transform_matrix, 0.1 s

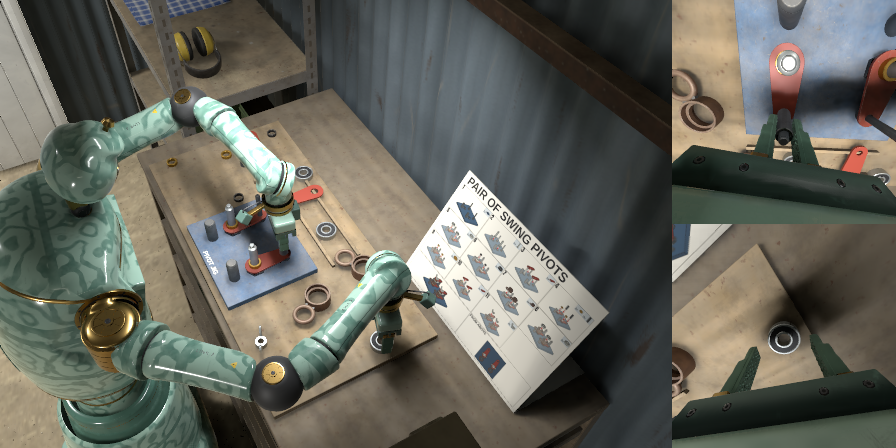R 597 -358 63, 0 0 -100, -30 -95 0, 70. L 495 -52 90, 0 0 -100, 13 99 0, 20. Base. Camera 207 -960 1233, 28 59 -75, 90 -44 -1
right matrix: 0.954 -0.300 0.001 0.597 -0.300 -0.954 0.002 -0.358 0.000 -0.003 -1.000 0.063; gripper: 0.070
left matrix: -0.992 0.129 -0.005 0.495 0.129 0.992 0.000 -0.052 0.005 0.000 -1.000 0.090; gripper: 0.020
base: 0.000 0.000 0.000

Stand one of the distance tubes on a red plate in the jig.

right matrix: 0.954 -0.300 0.002 0.597 -0.300 -0.954 0.001 -0.358 0.001 -0.002 -1.000 0.064
left matrix: -0.992 0.129 -0.006 0.494 0.129 0.992 0.000 -0.052 0.006 -0.001 -1.000 0.090; gripper: 0.033
